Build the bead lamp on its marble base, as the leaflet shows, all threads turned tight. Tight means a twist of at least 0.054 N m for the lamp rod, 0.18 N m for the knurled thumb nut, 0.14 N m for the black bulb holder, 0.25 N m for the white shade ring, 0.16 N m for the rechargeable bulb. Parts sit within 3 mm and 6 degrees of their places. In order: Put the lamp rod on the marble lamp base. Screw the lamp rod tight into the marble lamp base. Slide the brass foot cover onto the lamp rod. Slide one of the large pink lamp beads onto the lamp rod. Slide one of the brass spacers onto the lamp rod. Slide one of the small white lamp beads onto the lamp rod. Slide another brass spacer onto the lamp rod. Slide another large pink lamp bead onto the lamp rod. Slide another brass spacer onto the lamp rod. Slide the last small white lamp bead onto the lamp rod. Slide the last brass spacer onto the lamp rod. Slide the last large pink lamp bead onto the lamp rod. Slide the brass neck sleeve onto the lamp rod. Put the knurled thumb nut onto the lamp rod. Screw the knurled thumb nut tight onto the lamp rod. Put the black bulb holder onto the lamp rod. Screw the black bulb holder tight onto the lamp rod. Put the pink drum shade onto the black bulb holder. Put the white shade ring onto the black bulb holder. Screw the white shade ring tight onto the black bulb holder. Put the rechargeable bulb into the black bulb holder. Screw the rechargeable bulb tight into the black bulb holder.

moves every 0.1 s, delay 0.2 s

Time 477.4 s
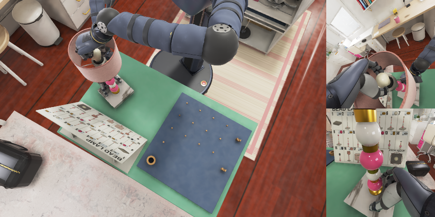C573 R435760359545581463436500423059t516497625i515598625m506543575r490541566l478539559e424687468 L438672357500600500600500496040t515482625i523426626m506427626r490459566l479461559e534610323

L499502499t502468490i498516496m500514495
Rt487505499 L499502499500502500500t502469491m500514495r500500497l501499497
L498501499500513501500i498517496m500516495r500500497l501500498
L498501499500528500500l500500498e501534487
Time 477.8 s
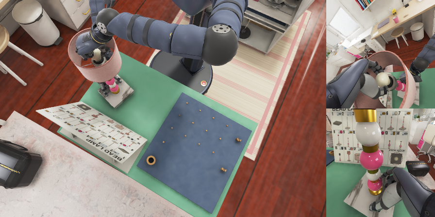C573 R435760359545581463436500423059t516496625i515597625m506543575r490541566l478539559e424688468 L438672357500600500600500495037t516479624i524427625m506427625r491460563l479461557e534610323

L498501499501535500500m500515495r499500497l500500498e497549485
L499502500501525500500t497469490m500513495l500500498
L500501501501511501500t492469490r500499497l500499498
Rt488507500 L500501502500504501500t488470490i499519495l500499498
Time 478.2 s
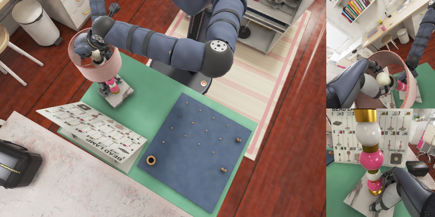C573 R435760359545581462436500423060t516496624i515597625m506543575r490541566l478539559e424688468 L437672356500600500593500463036t523479624i523427625m505430625r490460560l479460554e533622318

Rt488508500
Ri500497501 Lt486470490r499499498l500499499
hold
Lt491476493i499515496m501510496r500499499
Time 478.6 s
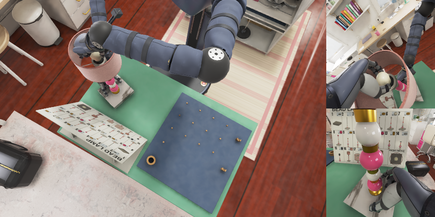C573 R435760359545581462436500423060t516496624i515597625m506543575r490541566l478539559e424688468 L437672356500600500590500455035t525478624i523426625m504430625r490459557l479459552e533625318

Rt488508499 L499501501500499500500t495491498i500506499m501504499r501500500
Ri499497500 L499501501500496500500t501501500i500499500m500499500r501501501l500501500
Rt488508500 L499501501500494500500t501502500i500498500m500498500
Ri499497500 L499501501500494500500t501503500i500497500m500497500
Rt488509500 L499501500500495500500t501503500i500496500m500497500
